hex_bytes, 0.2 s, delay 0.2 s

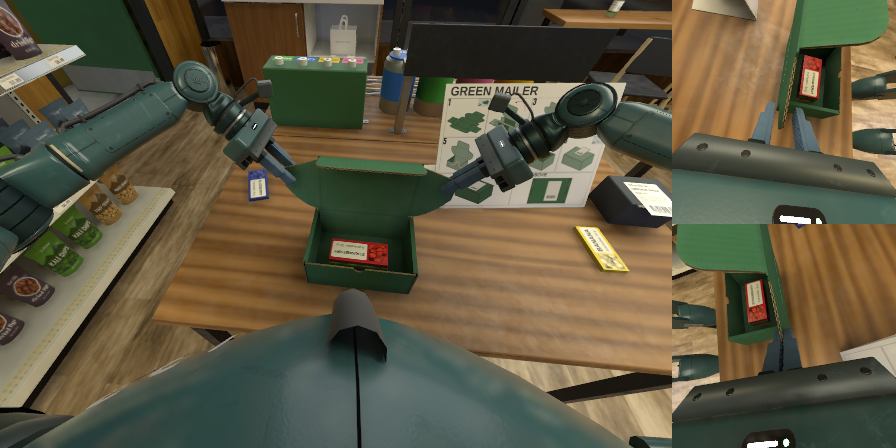R 217 334 374, -67 74 6, 13 3 99, 2. L -91 333 412, 66 74 -12, -15 -2 -99, 26. Base. Head 3 50. Camera 514, 0 77 64, 100 0 0

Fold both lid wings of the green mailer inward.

800800800800800800FFE7FF804806800800800C41800800800800800
